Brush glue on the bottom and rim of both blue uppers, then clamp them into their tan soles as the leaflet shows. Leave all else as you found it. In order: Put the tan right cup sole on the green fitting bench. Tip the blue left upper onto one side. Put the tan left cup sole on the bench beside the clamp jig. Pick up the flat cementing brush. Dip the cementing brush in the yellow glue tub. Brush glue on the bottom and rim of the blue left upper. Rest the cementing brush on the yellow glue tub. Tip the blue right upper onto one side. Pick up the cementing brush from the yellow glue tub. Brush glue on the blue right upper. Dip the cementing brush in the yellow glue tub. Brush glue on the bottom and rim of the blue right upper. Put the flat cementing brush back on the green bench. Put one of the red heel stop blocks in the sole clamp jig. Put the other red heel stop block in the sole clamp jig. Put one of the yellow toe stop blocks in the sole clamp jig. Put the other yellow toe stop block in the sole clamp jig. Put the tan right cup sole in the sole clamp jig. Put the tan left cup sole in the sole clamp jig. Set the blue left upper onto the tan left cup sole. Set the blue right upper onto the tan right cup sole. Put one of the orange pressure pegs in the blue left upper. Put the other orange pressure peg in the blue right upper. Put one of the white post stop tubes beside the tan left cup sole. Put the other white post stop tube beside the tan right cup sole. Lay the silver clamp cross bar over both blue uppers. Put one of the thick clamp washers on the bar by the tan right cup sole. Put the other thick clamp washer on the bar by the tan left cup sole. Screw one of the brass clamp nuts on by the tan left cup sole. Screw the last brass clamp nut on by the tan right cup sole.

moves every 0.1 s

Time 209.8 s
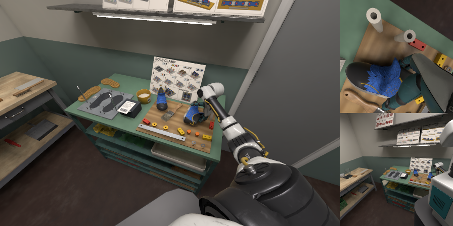C546 R542649400437567539557574465096t515489623i521604625m504605625r487605621l472604602e567609309 E470545

R496493501
hold
R499498499i501501499
Rr501500501
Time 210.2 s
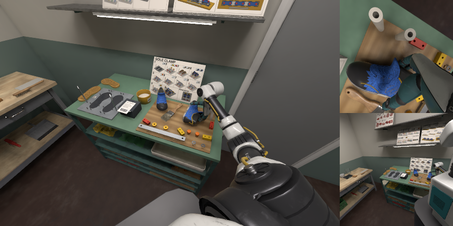C546 R542649400437567539557574465096t515489623i521603625m504605625r487605621l472604602e567609310 E470545

hold
Ri501503499
hold
Rr499500500
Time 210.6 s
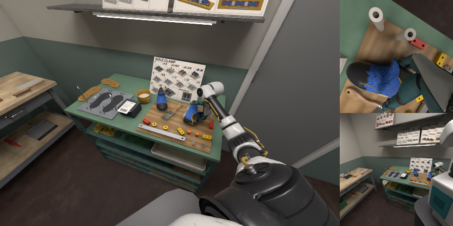C546 R542649400437567539557574465096t515489623i522604625m504605625r488606622l472604602e567609310 E470545

R499499499i500503499
hold
R499498499r500499500
Ri499500500r500498500
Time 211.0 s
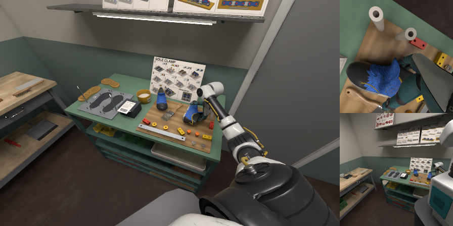C546 R542649400437567539557574465096t515489623i522606624m504605625r487607622l472604602e567609310 E470545

Ri499498500
R503498497501500502500r500498500
R509499493502499504500i500499500
R513500489503498505500
